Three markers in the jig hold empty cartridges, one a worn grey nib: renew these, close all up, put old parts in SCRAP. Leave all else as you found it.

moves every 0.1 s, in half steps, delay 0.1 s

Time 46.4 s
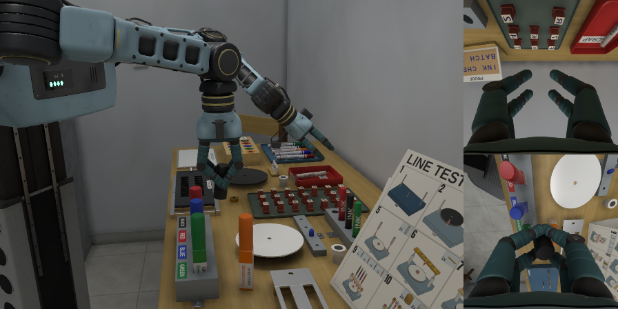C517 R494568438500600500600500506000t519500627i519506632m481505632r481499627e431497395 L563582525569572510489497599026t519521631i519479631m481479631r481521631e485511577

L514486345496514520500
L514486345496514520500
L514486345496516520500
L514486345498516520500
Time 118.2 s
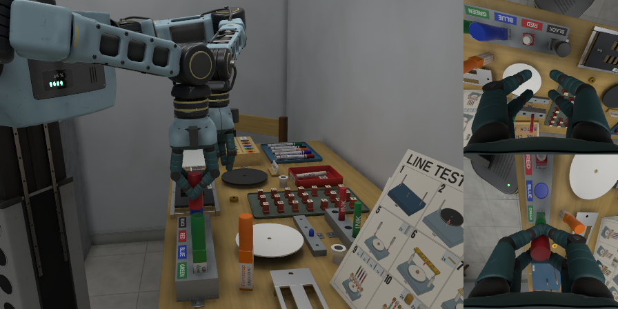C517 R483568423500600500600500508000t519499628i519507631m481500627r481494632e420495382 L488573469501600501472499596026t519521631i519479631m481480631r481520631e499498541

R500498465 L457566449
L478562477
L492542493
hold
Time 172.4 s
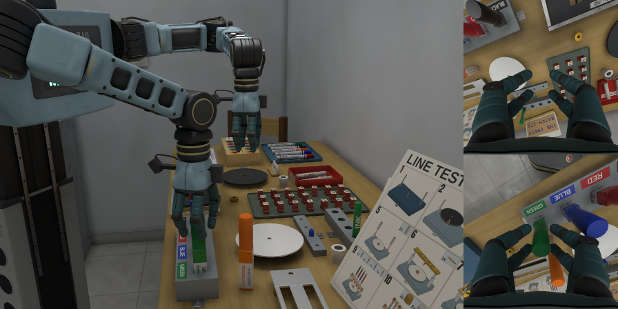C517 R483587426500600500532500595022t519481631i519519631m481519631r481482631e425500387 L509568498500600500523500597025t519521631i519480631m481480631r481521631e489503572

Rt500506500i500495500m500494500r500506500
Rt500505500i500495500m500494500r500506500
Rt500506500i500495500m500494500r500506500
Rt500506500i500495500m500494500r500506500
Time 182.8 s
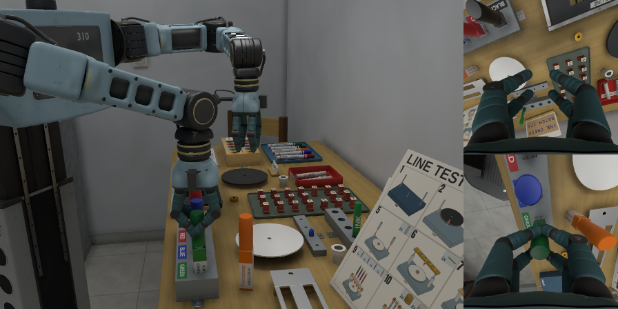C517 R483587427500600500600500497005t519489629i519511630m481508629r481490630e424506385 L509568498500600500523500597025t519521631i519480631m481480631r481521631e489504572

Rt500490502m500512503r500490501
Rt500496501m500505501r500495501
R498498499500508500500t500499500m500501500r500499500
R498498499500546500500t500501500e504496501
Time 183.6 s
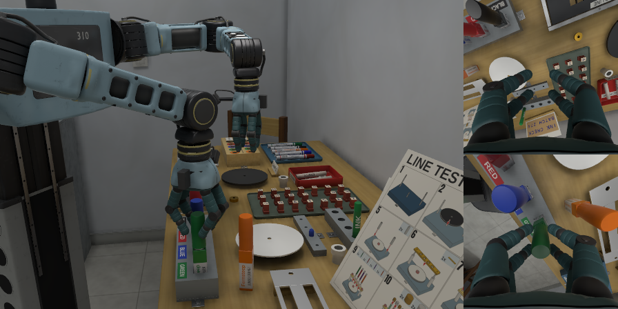C517 R483587426500600500584500445020t519481631i519518631m481518631r481482631e424505385 L509568498500600500523500597025t519521631i519480631m481480631r481521631e489503572

R498500499500656500500
R498498501500658500500
R498498501500658500500
R496498501500658500500
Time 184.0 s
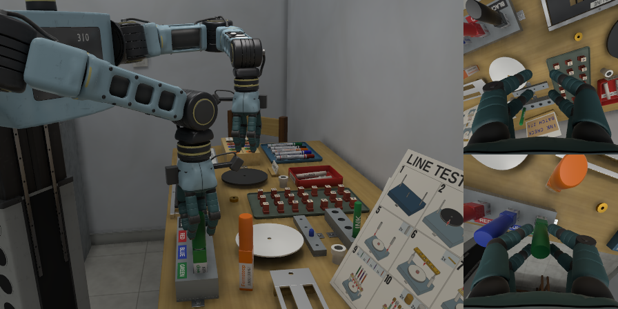C517 R483587427500600500516500401020t519481631i519518631m481518631r481482631e424504385 L509568498500600500523500597025t519521631i519480631m481480631r481521631e489503572

R496498499500658500500
R496498499500658500500e503494503
R498500499500658500500
R498500499500658500500
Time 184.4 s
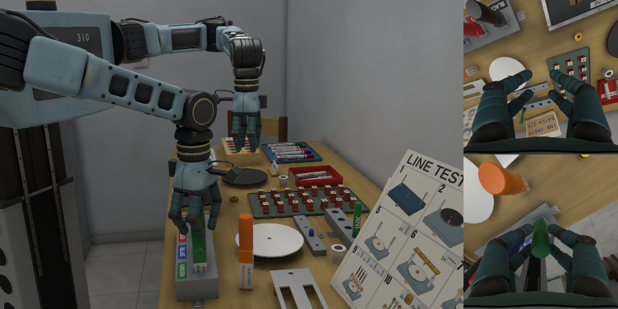C517 R483587426500600501437500422020t519481631i519518631m481518631r481482631e424503385 L509568498500600500523500597025t519521631i519480631m481480631r481521631e489503572

R498500499500658500500
R498498499500658500500
R498498499500658500500e505492506
R496498499500658500500
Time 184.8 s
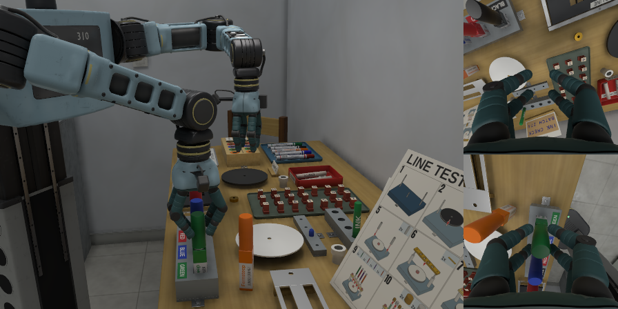C517 R483587426500600500400500495020t519481631i519518631m481518631r481482631e425503386 L509568498500600500523500597025t519521631i519480631m481480631r481521631e489503572

R496498499500656500500
R496498499500656500500
R496500499502658501500
R498500499502658501500
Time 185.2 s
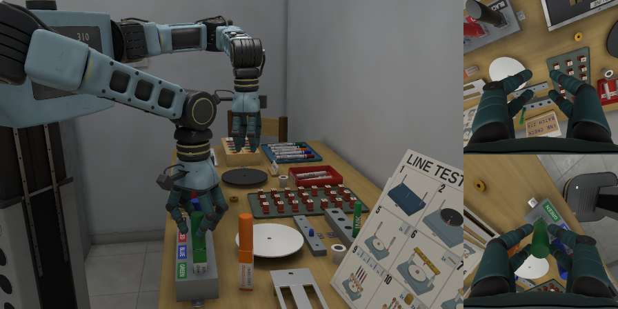C517 R483587426500600500429500570020t519481631i519518631m481518631r481482631e425502386 L509568498500600500523500597025t519521631i519480631m481480631r481521631e489503572

R498500499502658501500t500505500i500495500m500495500r500505500e505492506
R498498499500658500500
R498498499500650500500t500505500i500495500r500505500
R496498501500612500500t500505500i500495500m500495500r500505500
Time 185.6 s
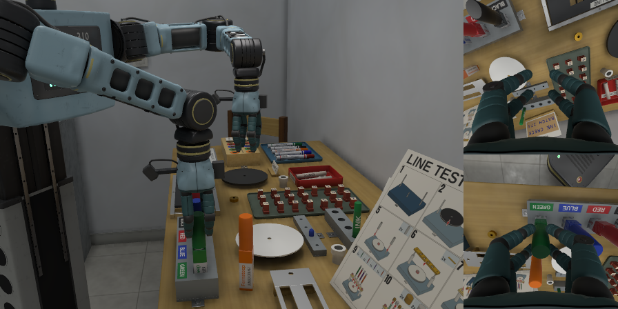C517 R483587426500600500504500600011t519486631i519514631m481514631r481486631e425500387 L509568498500600500523500597025t519521631i519480631m481480631r481521631e489503572

R496500501t500505500i500495500m500495500r500505500
Rt500505500i500495500r500505500
Rt500505500i500495500m500495500r500505500
Rt500505500i500495500m500495500r500505500
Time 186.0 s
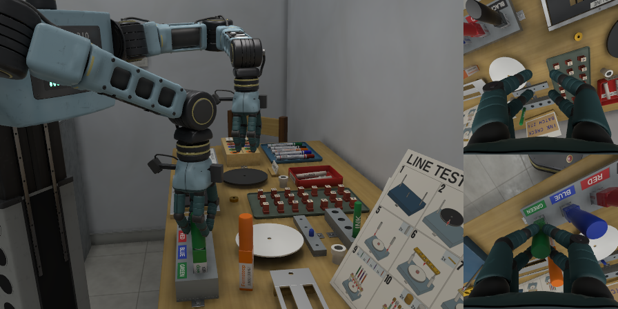C517 R483587426500600500532500595001t519492631i519509631m481510631r481491631e425500387 L509568498500600500523500597025t519521631i519480631m481480631r481521631e489503572

Ri500495500m500495500r500505500
Rt500515491i500477486m500478487r500523486
R498498499500472500500t499529478i500459464m500460465r500541464
R498500499500426500500t499539464i500451440m500452441r500548440
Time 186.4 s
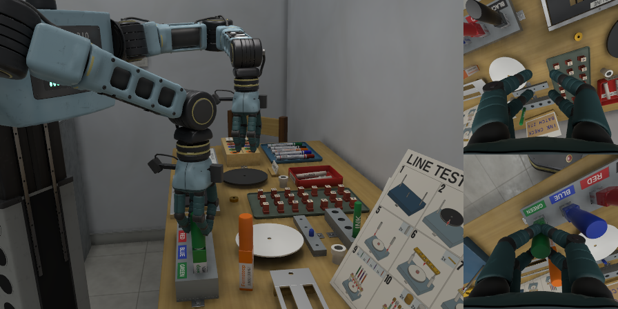C517 R483587427500600500530500595000t519497629i519504630m481505630r481495630e425500387 L509568498500600500523500597025t519521631i519480631m481480631r481521631e489503572

R498498499500384500500t499535469i500454444m500453444r500547443
R496498499500358500500t499533471m500455447
R496498499500348500500i500453442
R498498499500344500500m500455446e500504500
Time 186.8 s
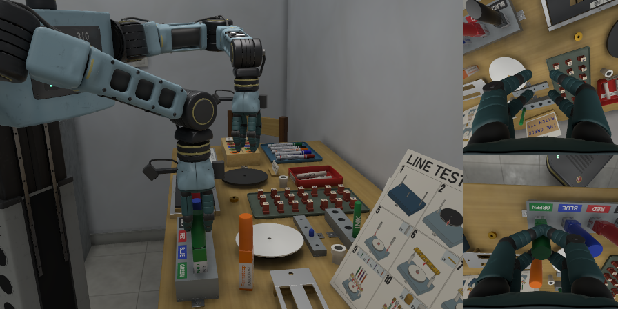C517 R483587427500600500465500594000t519500627i519505631m481503629r481497630e425501386 L509568498500600500523500597025t519521631i519480631m481480631r481521631e489503572

R498500499498344499500
R498500499499342498500
R496500499501342498500m500456447
R496498499500342500500i500452441
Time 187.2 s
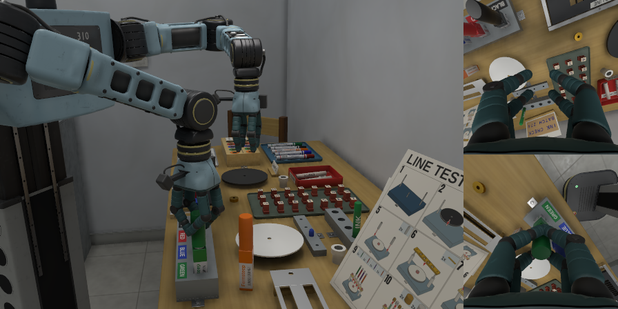C517 R483587427500600500407500537000t519500627i519506631m481502629r481496630e425502386 L509568498500600500523500597025t519521631i519480631m481480631r481521631e489502572

R496498499500342500500
R498498499498342499500
R498498499501342498500
R498500499501342498500i500451440
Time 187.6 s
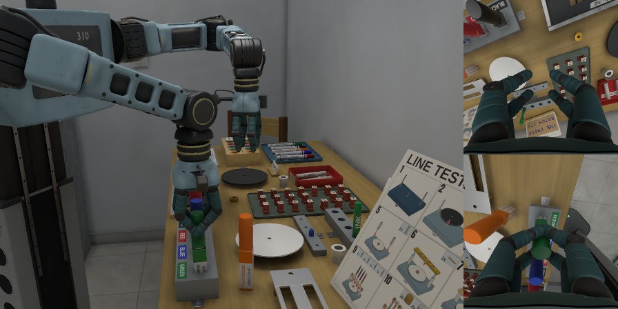C517 R483587426500600500410500456000t519500627i519506632m481500627r481495631e425503386 L509568498500600500523500597025t519521631i519480631m481480631r481521631e489502572

R496500499500342500500m500458450r500547442e498500499
R496500501500342500500
R496498501498342499500t499532473r500548441
R498498499501342498500 L498498499
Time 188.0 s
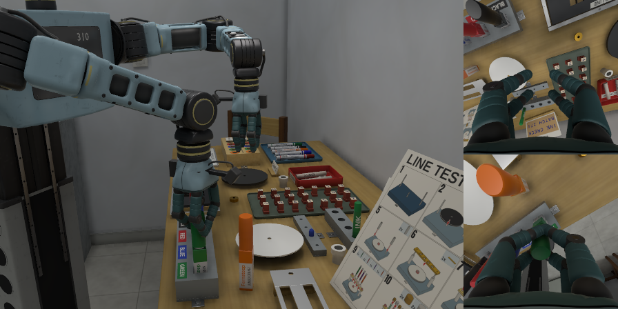C517 R483587427500600500472500404000t519500627i519507632m481500627r481495631e425504385 L509568498500600500523500597025t519521631i519480631m481480631r481521631e489503572

R498498499501342498500
R498498499500342500500i500451439r500548440
R498498499500342500500
R498498499500342500500e500502500
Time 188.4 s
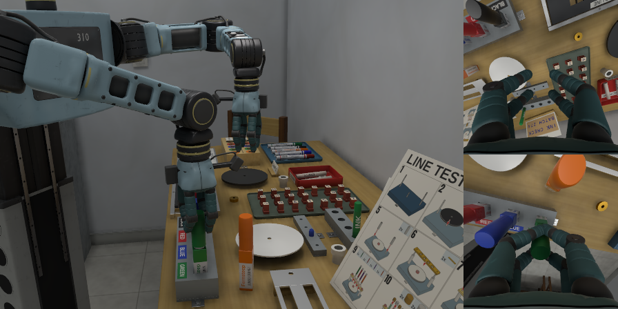C517 R483587426500600500553500415000t519500627i519507632m481500627r481494632e424505385 L509568498500600500523500597025t519521631i519480631m481480631r481521631e489503572

R498500499500342500500 Le503506497
R496500499501342498500
R496500499501372498500t499527478i500453449m500462460r500546449
R496498499500416500500t499510493i500471477m500480485r500529477
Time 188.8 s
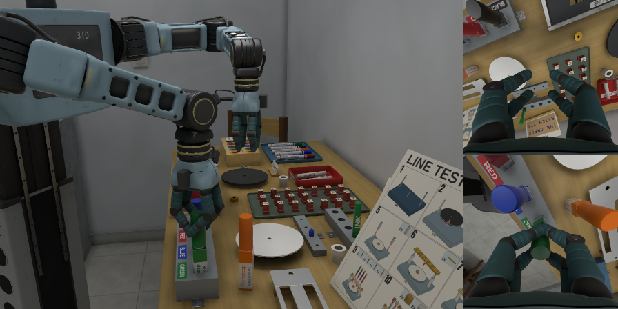C517 R483587426500600500598500480000t519500627i519507632m481500627r481493632e424505385 L509568498500600500523500597025t519521631i519480631m481480631r481521631e489503572

Rt499489503i500501496m500508501r500499496
Rt500482504i500511499m500518504r500489499
R498498501
Rt500487503m500515504
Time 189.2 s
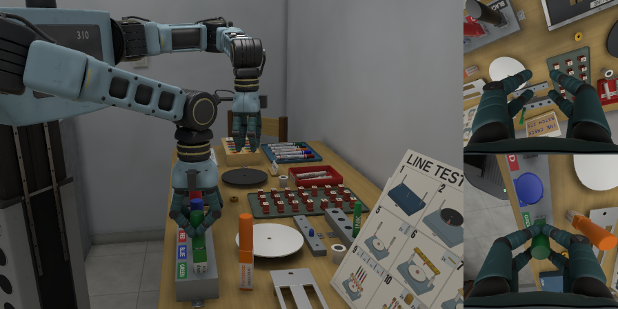C517 R483587426500600500600500498011t519486630i519514630m481512630r481486631e424505385 L509568498500600500523500597025t519521631i519480631m481480631r481521631e489504572

Rt500495501m500507501
Rt500499500
R496500499501530498500m500501500
R496500499501574498500m500499500
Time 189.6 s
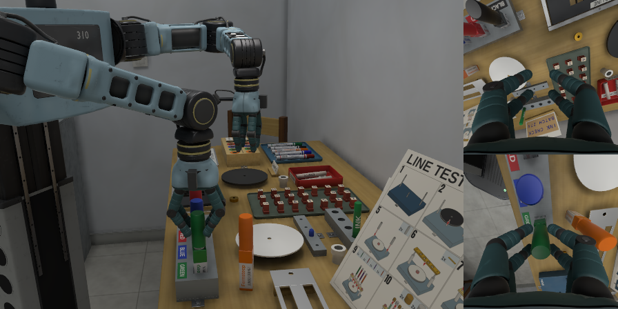C517 R483587427500600500600500495020t519481631i519518631m481519631r481482631e424505385 L509568498500600500523500597025t519521631i519480631m481480631r481521631e489504572

R496500499500616500500
R498498499500642500500e503496503 Le501502496
R498498499500652500500
R498498499500656500500
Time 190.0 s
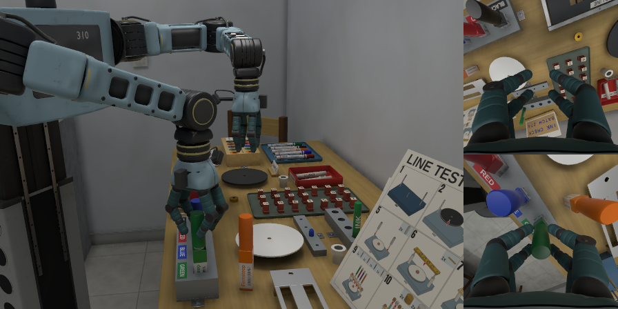C517 R483587426500600500576500435020t519481631i519518631m481518631r481482631e424505385 L509568498500600500523500597025t519521631i519480631m481480631r481521631e489504572

R498498499500658500500
R498500499500658500500
R496500499500658500500e501492502
R496500499500658500500
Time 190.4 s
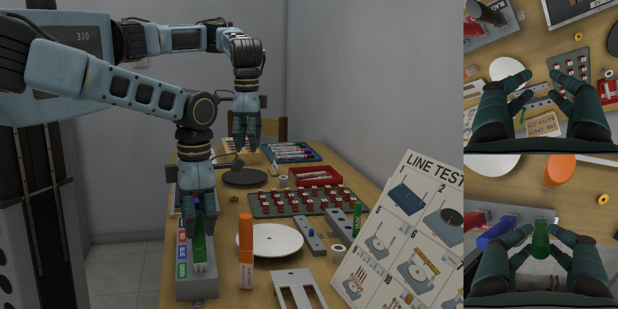C517 R483587426500600500503500400020t519481631i519518631m481518631r481482631e424505385 L509568498500600500523500597025t519521631i519480631m481480631r481521631e489504572

R496498499500658500500
R498498501500658500500
R498498501500658500500
R498500499500656500500
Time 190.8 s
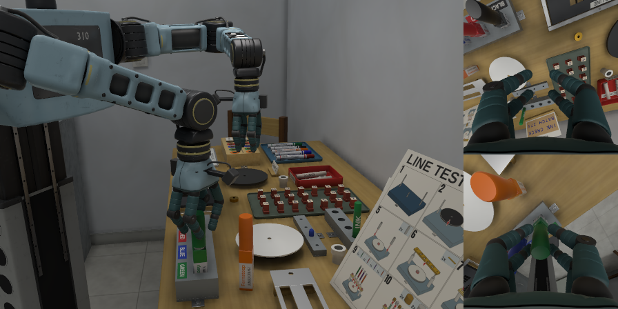C517 R483587427500600500428500431020t519481631i519518631m481518631r481482631e425503385 L509568498500600500523500597025t519521631i519480631m481480631r481521631e489504572

R496500499500656500500
R496500499500658500500e501492502
R496498499500658500500
R498498499500658500500
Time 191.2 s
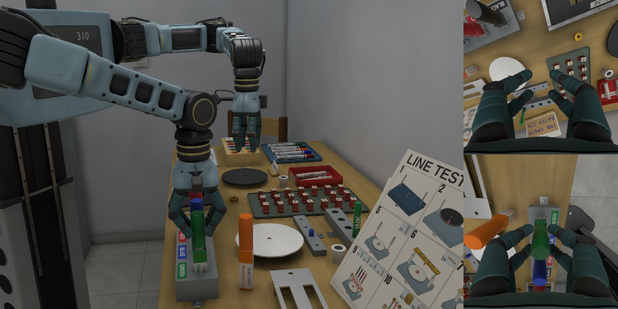C517 R483587426500600500400500507020t519481631i519518631m481518631r481482631e425503386 L509568498500600500523500597025t519521631i519480631m481480631r481521631e489504572

R498498499500658500500
R498500499500658500500
R498500499500658500500e505494506
R498498499500658500500i500499500m500499500r500502500
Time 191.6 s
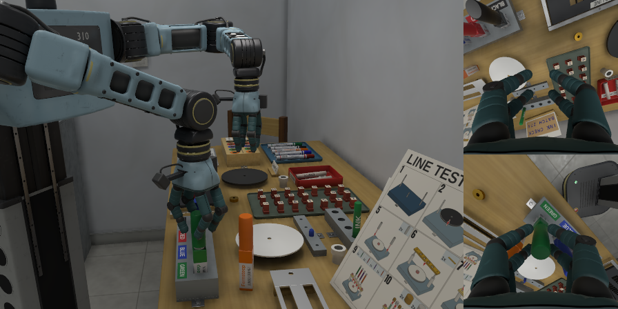C517 R483587426500600500438500579020t519481631i519518631m481518631r481482631e425502386 L509568498500600500523500597025t519521631i519480631m481480631r481521631e489504572

R496498499500658500500t500504500i500495500m500496500r500506500
R496498499502658501500
R498498499502628501500t500504500i500495500m500496500r500506500
R498498499500584500500t500504500i500495500m500496500r500506500
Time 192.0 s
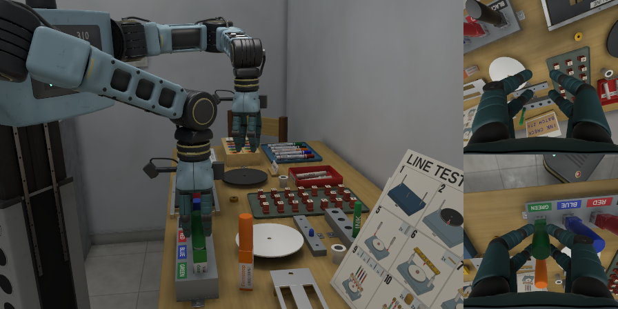C517 R483587426500600500515500599012t519485631i519514631m481514631r481487631e425501386 L509568498500600500523500597025t519521631i519480631m481480631r481521631e489504572

Rt500504500i500495500m500496500r500506500
Rt500504500i500495500m500496500r500506500
Rt500504500i500495500m500496500r500506500
Rt500504500i500495500m500496500
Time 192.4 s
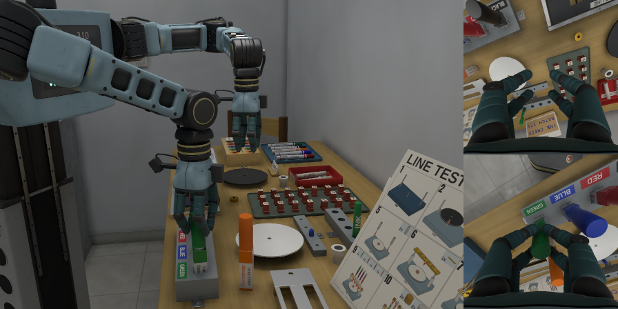C517 R483587426500600500532500595003t519490631i519509631m481510631r481493632e425500387 L509568498500600500523500597025t519521631i519480631m481480631r481521631e489504572

Rt500504500i500495499m500495500
R496500499501470498500t500505500i500496499m500495500e503498503
R496500499501426498500t500509496i500485493m500486494r500516492
R496500499500384500500t499524484i500463472m500464473r500537471
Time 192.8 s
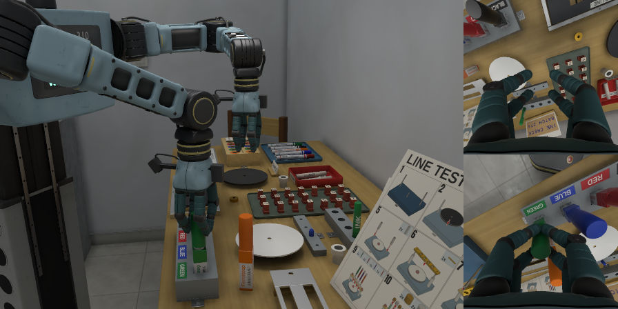C517 R483587426500600500521500598000t519494631i519507632m481507632r481494632e425500387 L509568498500600500523500597025t519521631i519480631m481480631r481521631e489504572

R496500499500358500500t499535471i500451448m500453449r500548446
R498500499500348500500t499535468i500452441m500452442r500548439
R498498499500344500500t499532471i500453442m500455445r500546441
R498498499500342500500t499531473
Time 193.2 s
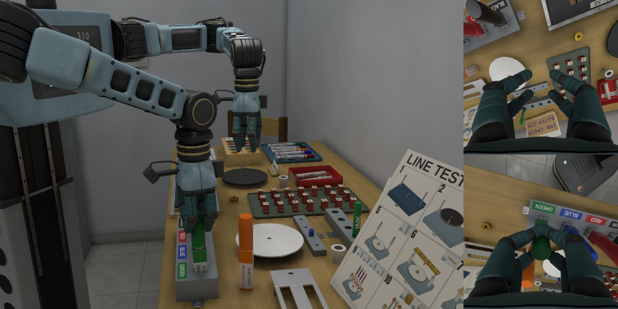C517 R483587426500600500447500585000t519499627i519504631m481503629r481497631e425502386 L509568498500600500523500597025t519521631i519480631m481480631r481521631e489504572

R496498499500342500500
R496500501500342500500e500506500
R496500501501342498500
R498498501501342498500i500452440
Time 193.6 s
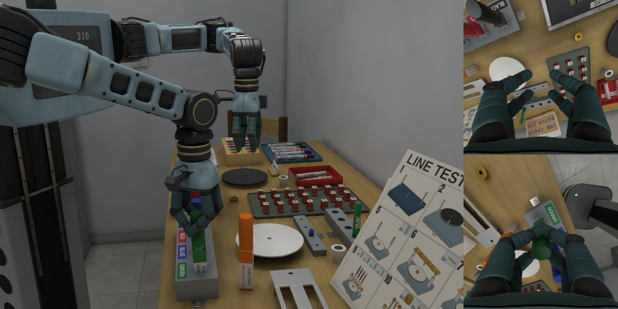C517 R483587427499600500402499518000t519499627i519505631m481504630r481497631e425503386 L509568498500600500523500597025t519521631i519480631m481480631r481521631e489504572

R498498499501342498500
R498498499499342498500m500456447
R498498499499342498500
R496498499498342499500e500504500
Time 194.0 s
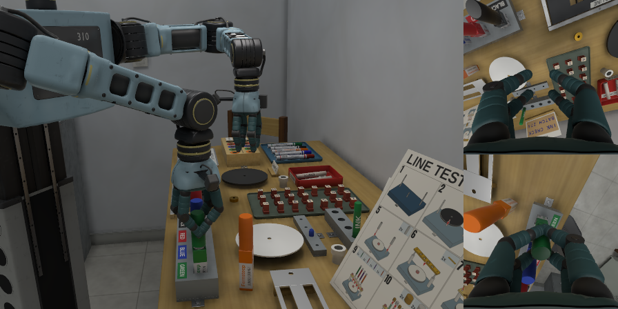C517 R483587427500600500421500439000t519499627i519506632m481502629r481496631e424504385 L509568498500600500523500597025t519521631i519480631m481480631r481521631e489504572

R496500499500342500500
R496500499500342500500i500451439
R498500499500342500500
R498498499501342498500r500548439e503500503
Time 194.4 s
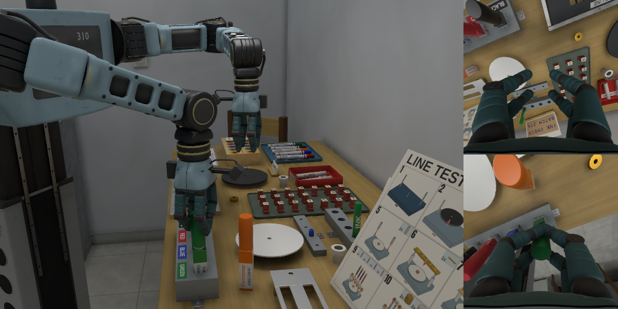C517 R483587427500600500493500400000t519500627i519506632m481502629r481496632e424505385 L509568498500600500523500597025t519521631i519480631m481480631r481521631e489504572

R498498499501342498500
R498498499501342498500
R496500499500342500500m500458449
R496500499498342499500
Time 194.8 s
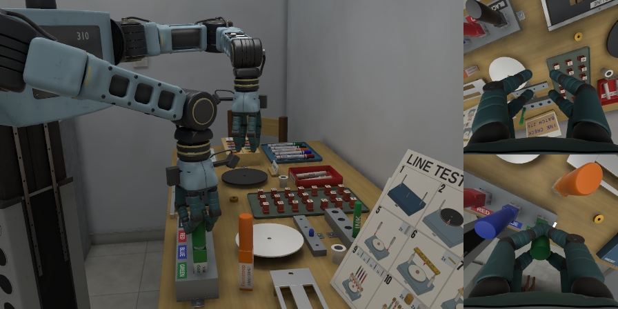C517 R483587427500600500569500428000t519500627i519506632m481500627r481495632e424504385 L509568498500600500523500597025t519521631i519480631m481480631r481521631e489504572

R496500499498342499500m500458450
R498498499500342500500
R498498499500344500500
R498490499500372500500
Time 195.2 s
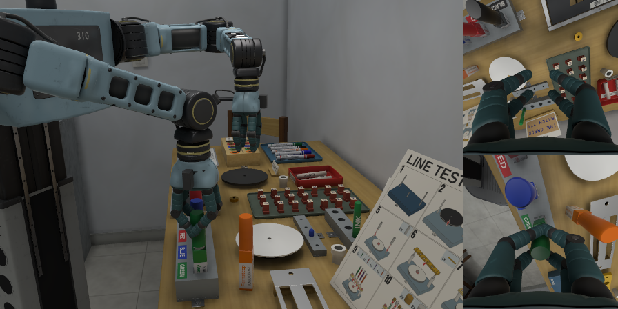C517 R483587427500600500600500503000t519500627i519506632m481500627r481495632e424505385 L509568498500600500523500597025t519521631i519480631m481480631r481521631e489504572

R496478499500416500500r500549438
R496466499
R496460499r500549437
R498464499
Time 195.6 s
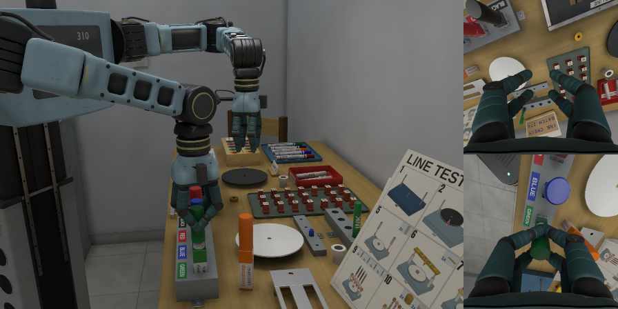C517 R483583426500600500592500538000t519500627i519506632m481500627r481494633e423504384 L509568498500600500523500597025t519521631i519480631m481480631r481521631e489504572

hold
hold
hold
hold
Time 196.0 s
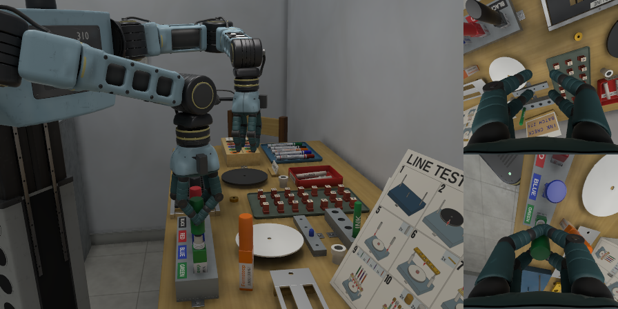C517 R483580426500600500592500539000t519500627i519506632m481500627r481494633e423503384 L509568498500600500523500597025t519521631i519480631m481480631r481521631e489504572

R496494501 L497498497
R496474501e496480499 L490500478
R495448496500502500500 L484502455
R493432475500512500500 L473504423e536496431
R488428450500524500500 L465506395e542496402
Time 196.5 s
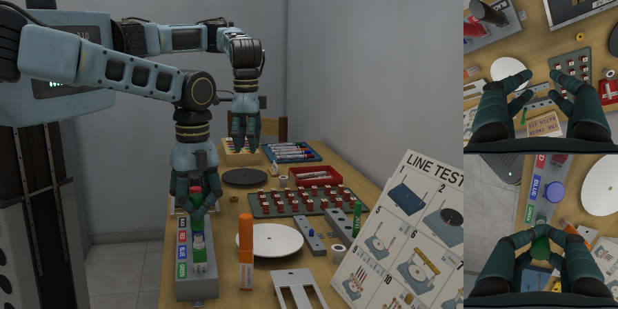C517 R483576426500600500592500538000t519500627i519506632m481500627r481494633e422499383 L508568495500600500523500597025t519521631i519480631m481480631r481521631e492504567

R482448421500538500500 L459506374e544494384
R479470404500546500500 L456508365e539502374
R478486395500552500500 L456506363e530504369
R476494392500552500500 L456508363e519502362
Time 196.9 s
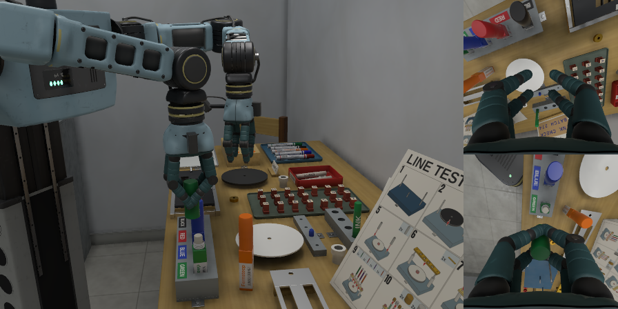C517 R481568415500600500598500520000t519500627i519506632m481500627r481494633e415496377 L503570476500600501523499597025t519521631i519480631m481480631r481521631e498503549

R476498392500554500500 L456508363
R476500392500554500500 L456508363
R478500393500554500500 L454508363
R478500395500552500500 L454508363
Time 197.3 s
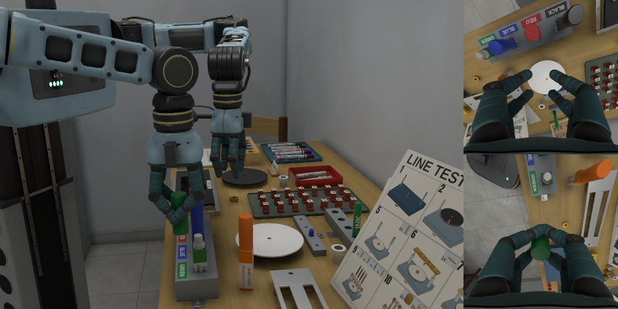C517 R478568398500600501600500491000t519500627i519506632m481500627r481494633e406496372 L496571455500600501523499597025t519521631i519480631m481480631r481521631e499504528

R481498411500546500500 L456508365
R484498430498536501500 L458512370e456514369
R490498457498522501500 L463530388
L473552412
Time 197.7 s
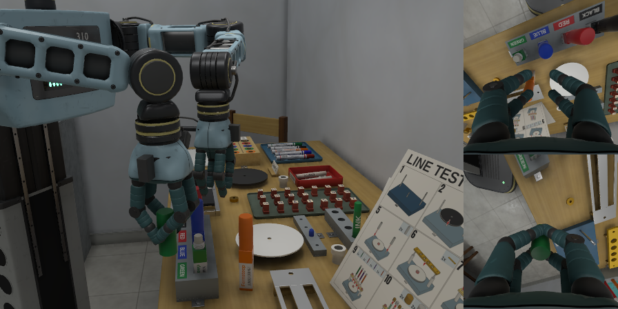C517 R475568384500600501595500468000t519500627i519506632m481500627r481494633e401497369 L490573434500600501523499597025t519521631i519480631m481480631r481521631e493507507

L483564447
L491564474
R499498504 L498546493
hold
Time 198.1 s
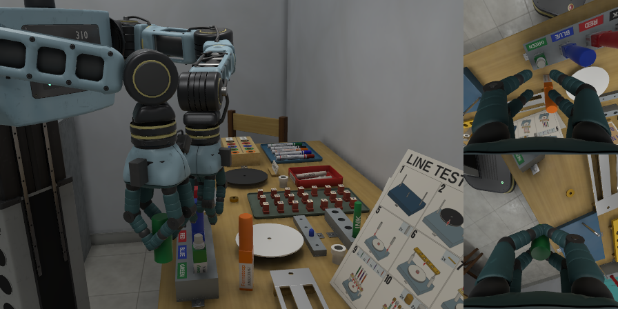C517 R475568382500600500594500465000t519500627i519506632m481500627r481494633e401497369 L487582425500600501523499597025t519521631i519480631m481480631r481521631e489512500

hold
hold
hold
hold
